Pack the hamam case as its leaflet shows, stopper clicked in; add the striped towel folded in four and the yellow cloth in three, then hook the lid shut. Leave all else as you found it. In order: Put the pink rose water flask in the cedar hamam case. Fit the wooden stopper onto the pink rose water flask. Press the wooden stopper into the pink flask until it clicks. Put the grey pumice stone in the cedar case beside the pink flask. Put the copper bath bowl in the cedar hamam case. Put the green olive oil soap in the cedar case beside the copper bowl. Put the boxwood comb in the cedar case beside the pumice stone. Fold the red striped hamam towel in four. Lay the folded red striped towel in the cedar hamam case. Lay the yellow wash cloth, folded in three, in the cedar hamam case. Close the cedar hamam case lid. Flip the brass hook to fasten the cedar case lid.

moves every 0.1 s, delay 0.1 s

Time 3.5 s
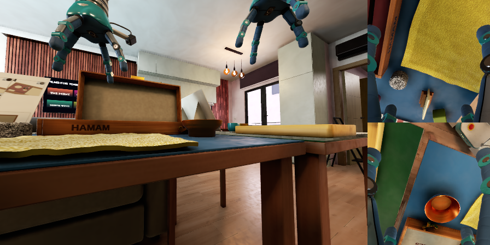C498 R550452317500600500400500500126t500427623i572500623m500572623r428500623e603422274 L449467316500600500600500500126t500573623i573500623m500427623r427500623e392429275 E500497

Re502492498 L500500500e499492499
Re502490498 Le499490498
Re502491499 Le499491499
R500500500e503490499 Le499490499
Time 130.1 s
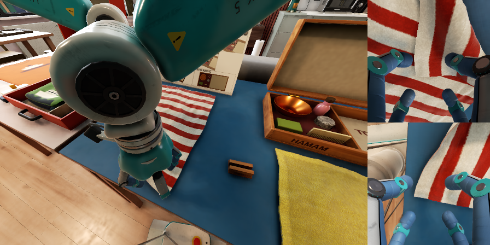C545 R487565277500600500587500550053t500467624i533500623m500533623r467500623e548474286 L464563329500600500429500429054t500534623i533500623m500466623r467500623e405476304 E508545

hold
R500501500500504500500 L500504499500501500500
R501504500500507500500 L500511499500502500500
R501508499500511500500 L501518498500503500500
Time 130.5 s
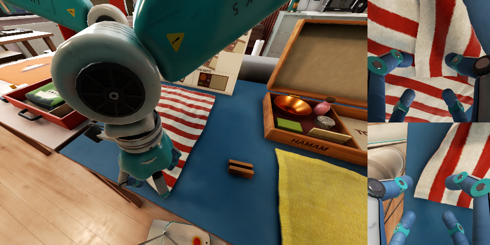C545 R487566277500600500588500547053t500467624i533500623m500533623r467500623e548475286 L464565329500600500428500430054t500534623i533500623m500466623r467500623e406478304 E508545

R501511499500515500500 L502522498500503500500
R500513499500516500500 L502521498500502500500
R500513500500515500500 L501516499
R501514500500510500500 L500512499
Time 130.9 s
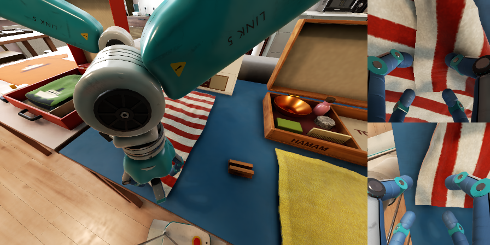C545 R487571277500600500596500527053t500467624i533500623m500533623r467500623e547480285 L465574328500600500426499433054t500534623i533500623m500466623r467500623e408484304 E508545

R501513500 L499509499
R500511498500501500500 L500505499
R499509499 L500502498500501500500
R500505500e501508498
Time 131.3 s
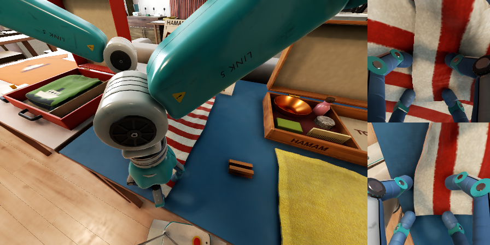C545 R487577277500600500598500521053t500467624i533500623m500533623r467500623e546484285 L465577328500600500426500433054t500534623i533500623m500467623r467500623e409485304 E508545

Lr499500501
hold
Rm500501501
Rt500505500i497500501m500497501r505500500 Lt500495500i496500500m500504500r504500500
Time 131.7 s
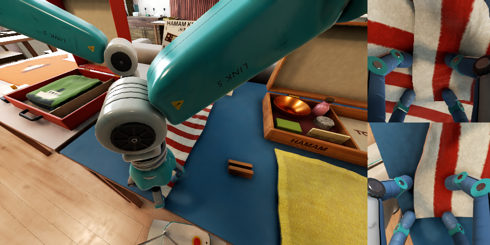C545 R487578277501600500598499521053t500467624i533500623m500533622r467500623e547485284 L465577328500600500426500433053t500534623i533500623m500467623r467500623e409485304 E508545

R500502501t500506500i496500501m500496501 Li495500500m500505500r505500500
Rt500506500r505500500 L500502498t500495500i495500500m500505500
R500503501t500506500i495500500m500496501r505500500 Lt500495500i495500500m500505500r505500500
R500503501t500506500i495500500m500496501r505500500 L499502497t500495500i495500500m500505500r504500500
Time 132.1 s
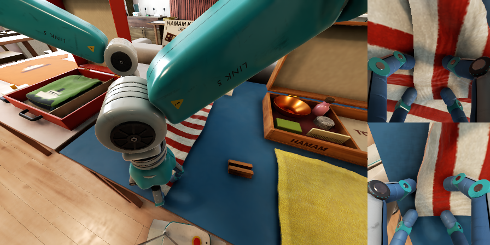C545 R487578278500600500598500521042t500474624i530500623m500529623r472500623e547485284 L465577328499600500426500433044t500528623i529500623m500471623r471500623e409485304 E508545

R500503501t500506500i495500500m500496501r505500500 L499502497t500495500i495500500m500505500r504500500
R500503501t500506500i495500500m500496501r506500500 L499502497t500494500i495500500m500505500r504500500
R500503501t500506500i495500500m500496501r506500500 L500502497t500495500i494500500m500505500r504500501
R500503501t500506500i495500500m500496501r506500500 Lt500494500i494500500m500506500r504500501
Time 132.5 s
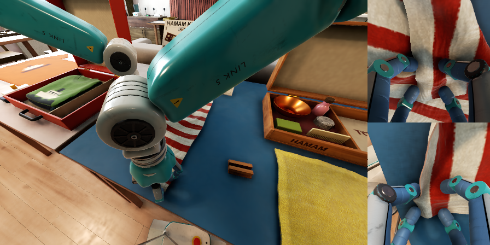C545 R487578278500600500598499521030t500482624i525500623m500524623r478500623e547485284 L465577328500600500426500433034t500523623i524500624m500475624r474500623e409485304 E508545

R500503502t500506499i495500500m500496500r506500499 L499502497t500494500i494500500m500506500r505500500
Rt500506499i495500500m500496500r506500499 Lt500494500i494500500m500506500r506500500
R500502501t500506500m500496501r505500500 L500502497t500494499i493500499m500506499r506500499
R500502501i496500500r504500500 L500502497t500494499i493500499m500506499r506500499
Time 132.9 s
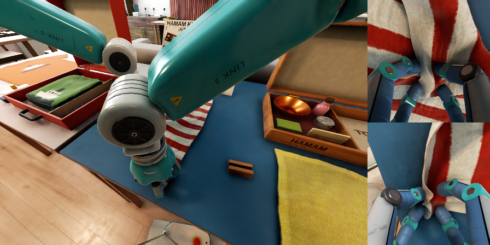C545 R487578279500600500598500521018t500488623i521500623m500520622r485500623e547485284 L465577327500600500426500433021t500516624i520500624m500482624r478500624e409485304 E508545

Rt500505500i496500500m500497501r504500500 L499503497t500494500i493500499m500506500r506500500
R501503502t500506499i495500500m500496500r505500500 Lt500495500i493500499m500505500
R501503503t500507499i495500500m500496500r505500500 L499502497t500495500i493500499m500506500r501500500
Rt500507499i495500500m500496500r505500500 Lt500494499i493500499m500507499
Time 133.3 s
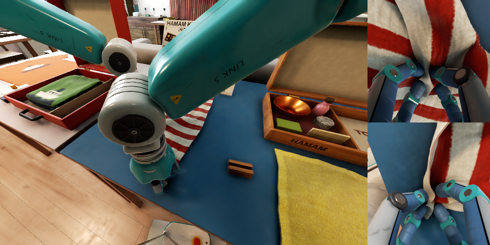C545 R486578280500600500598500521010t500492624i519500623m500516623r490500623e547485284 L465577327500600500426500433010t500510624i514500624m500487624r481500623e408485304 E508545

Rt500501499i499500500m500496500r505500500 Lt500494500i494500500
Ri501500500m500496501r506500500 L499502498t500497500i493500499m500507499
R501500501m500495500r507500500 L499498498t500500499i497500499m500507499
R501497501m500495500r508500501 L499493499m500507499
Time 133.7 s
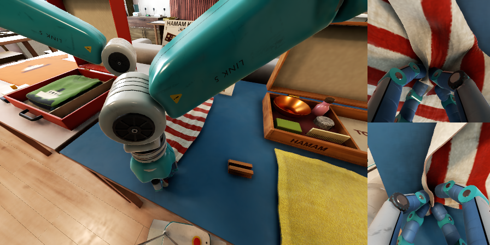C545 R486577280500600500598500521007t500492624i519500623m500512624r493500625e547485284 L465577326500600500426500433004t500508624i512500625m500491625r480500623e408485304 E508545

R501491501m500494500r509500500 L500482500i498500498m500509501
R501484500m500493499 L500473500m500509500
R500477499m500492499 L500474499t500493496i488500494m500517493r510500496
R500475499m500489500 L500481499t500480487i470500479m500531472r528500483
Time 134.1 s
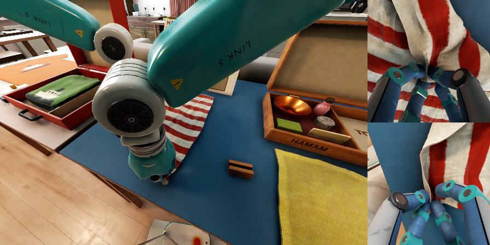C545 R487571280500600500598500521005t500492624i519500623m500510626r494500628e548481286 L465568326500600500426500433001t500509624i512500624m500495627r482500623e406479304 E508545

R500480500t500503499i498500499 L500489499t500470475i458500460m500540450r539500467
R500487500t500516491i479500489m500475482r530500483 Lt500468471i457500454m500542443r536500465
R500493500t500527479i464500473m500460458r547500460 Lm500542446
R500497499t500532470i461500463m500456441r553500440 L500499500r535500467
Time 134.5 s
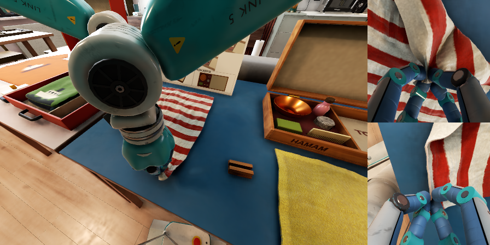C545 R487565280500600500598500521000t500495622i511500620m500507626r496500627e549477286 L465565326500600500426500433000t500508622i511500623m500496625r488500620e405478304 E508545

Ri465500466m500456445 Li458500455
Rt500530472i466500467m500457447
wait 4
R500497499500499500500 L496495497501496500500
R500494499500498500500 L491491495501491500500
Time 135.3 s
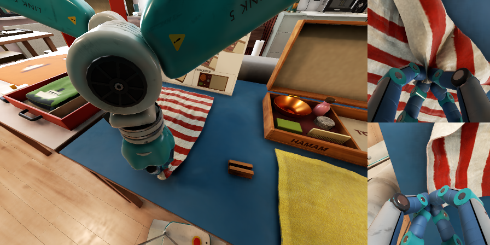C545 R487565280500600500598500522000t500496622i509500619m500506625r496500627e549477286 L464565325500600500427500431000t500508622i511500623m500496625r488500620e404477304 E508545

R500489500500497500500 L483485493500484500500
R499485500501495500500 L476479490500478500500
R499484499501494500500 L473476488500474500500
R499483499500493500500 L472475487500473499500
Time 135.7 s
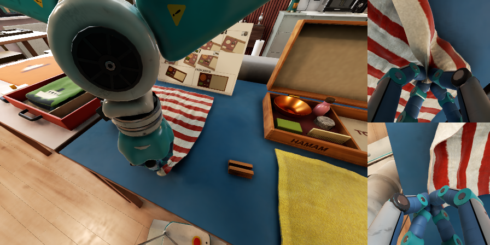C545 R487560280500600500596500528000t500496622i509500619m500506625r496500627e550473287 L455557322500600500451500413000t500508622i511500623m500496625r488500620e394472300 E508545

R500482500500493500500 L472474488500473499500e471480483
R500479501500494500500 L472473488500472500500e472479482
R501474502501496500500m500458448 L474472486500472500500e473480479
R502468504502497500500 L476471485501473499500e474479477
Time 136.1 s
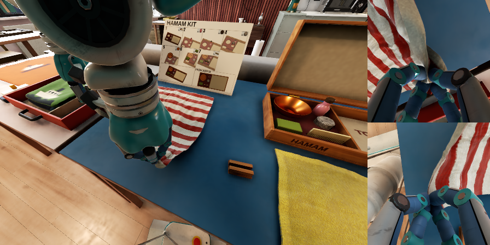C545 R487551281500600501593500536000t500496622i509500619m500506625r496500627e552467288 L443546316501600501490501400000t500508622i511500623m500496625r488500620e381463291 E508545

R503460507503498500500 L478467485503473498500e475478474
R504455507504500500500 L481465484503474498500
R503450506505500499500 L484459486504478497500
R502447504505500499500 L488454489504483497500
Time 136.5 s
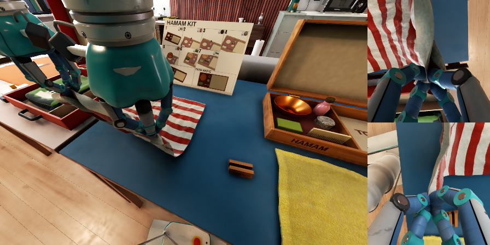C545 R488532284500600507593497538000t500496622i509500619m500506625r496500627e555453288 L434531310503600507528505404000t500508622i510500623m500495625r488500620e371453279 E508545

R500445501506500500500 L492449492505489497500
R500444499506500500500 L495446494505495497500
R500445497506500499500 L497445495506498498500
R499445496506500499500i467500468 L498446496506499498500
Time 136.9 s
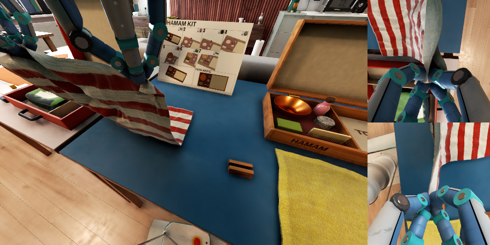C545 R488508284501599516593494537000t500496622i509500619m500506625r496500627e557438284 L432508308506599515538512408000t500508622i510500623m500495625r488500620e365444267 E508545

R499445496507500499500 L499446497505500498500t500469473i458500456
R499445497507500499500 L499445497505500498500
R499446497506500500500 L498445497506500497500
R499446497506500500500m500458449 L498445497506500497500
